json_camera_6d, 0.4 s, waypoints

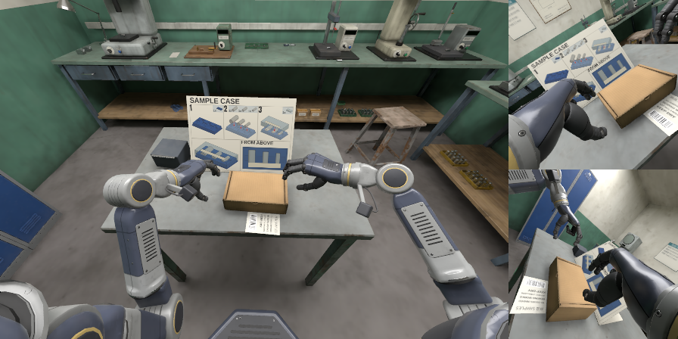R 116 34 555, -52 37 77, -73 -66 -17, 40, tips 15 19 124, 24 74 126, 6 74 125, -10 41 66, -22 39 60. L -136 48 577, 29 50 82, -28 86 -43, 70, tips 15 -4 124, 23 -89 125, 7 -89 125, -10 -40 66, -21 -39 59. Base. Camera 594, 0 -69 -73
{"right": {"position": [0.116, 0.034, 0.555], "rotation": [-0.446, 0.654, -0.611, -0.731, -0.660, -0.172], "gripper": 0.040, "thumb": [0.015, 0.019, 0.124], "index": [0.024, 0.074, 0.126], "middle": [0.006, 0.074, 0.125], "ring": [-0.010, 0.041, 0.066], "little": [-0.022, 0.039, 0.060]}, "left": {"position": [-0.136, 0.048, 0.577], "rotation": [0.916, 0.102, -0.389, -0.276, 0.862, -0.425], "gripper": 0.070, "thumb": [0.015, -0.004, 0.124], "index": [0.023, -0.089, 0.125], "middle": [0.007, -0.089, 0.125], "ring": [-0.010, -0.040, 0.066], "little": [-0.021, -0.039, 0.059]}, "base": [0.000, 0.000, 0.000]}

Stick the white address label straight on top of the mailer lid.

{"right": {"position": [0.116, 0.034, 0.554], "rotation": [-0.445, 0.654, -0.612, -0.731, -0.660, -0.173], "gripper": 0.039, "thumb": [0.015, 0.020, 0.124], "index": [0.024, 0.074, 0.126], "middle": [0.006, 0.075, 0.125], "ring": [-0.010, 0.041, 0.065], "little": [-0.021, 0.040, 0.060]}, "left": {"position": [-0.127, 0.016, 0.623], "rotation": [0.785, 0.301, -0.542, -0.545, 0.752, -0.371], "gripper": 0.070, "thumb": [0.015, -0.004, 0.124], "index": [0.023, -0.088, 0.125], "middle": [0.006, -0.089, 0.125], "ring": [-0.010, -0.041, 0.066], "little": [-0.021, -0.039, 0.059]}, "base": [0.000, 0.000, 0.000]}
